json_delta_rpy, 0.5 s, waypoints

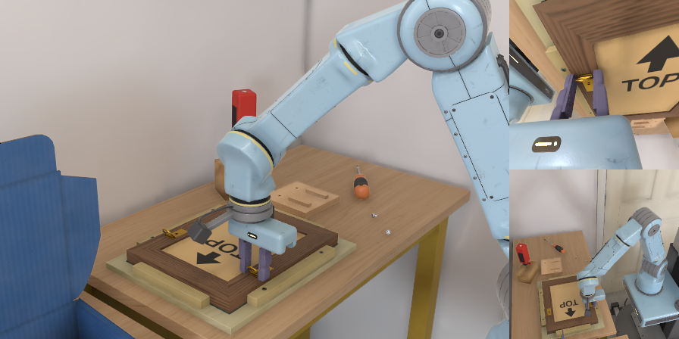R 465 151 34, 1 0 -100, 100 0 1, 26. Camera -101 826 543, 59 -72 -37, -77 -64 2

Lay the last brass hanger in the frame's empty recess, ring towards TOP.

{"arm": {"position": {"x": 0.3, "y": 1.0, "z": 0.0}, "rotation": {"roll": -0.5, "pitch": 0.1, "yaw": 0.5}, "grip": 0.57}}
